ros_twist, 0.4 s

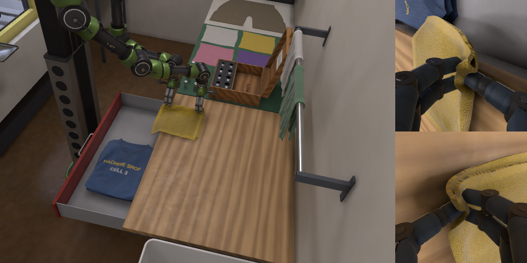R 582 59 862, 7 -49 -87, -4 -87 49, 0, tips 0 -6 141, 12 9 144, -12 6 146. L 401 58 862, 0 -71 -70, 0 70 -71, 0, tips 0 10 142, 12 -8 145, -12 -7 145. Base. Camera 767 -1342 2128, -9 70 -71, 97 21 9

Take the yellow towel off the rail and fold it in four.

right_twist: {linear: {x: -0.002, y: 0.018, z: -0.017}, angular: {x: -0.02, y: 0.00, z: -0.01}}
right_gripper: {position: 0.000}
right_thumb: {thumb_x: 0.000, thumb_y: 0.000, thumb_z: 0.000}
right_index: {index_x: 0.000, index_y: 0.000, index_z: 0.000}
right_middle: {middle_x: 0.000, middle_y: 0.000, middle_z: 0.000}
left_twist: {linear: {x: -0.002, y: 0.018, z: -0.017}, angular: {x: 0.02, y: 0.00, z: -0.01}}
left_gripper: {position: 0.000}
left_thumb: {thumb_x: 0.000, thumb_y: 0.000, thumb_z: 0.000}
left_index: {index_x: 0.000, index_y: 0.000, index_z: 0.000}
left_middle: {middle_x: 0.000, middle_y: 0.000, middle_z: 0.000}
cmd_vel: {linear: {x: 0.000, y: 0.000}, angular: {z: 0.000}}
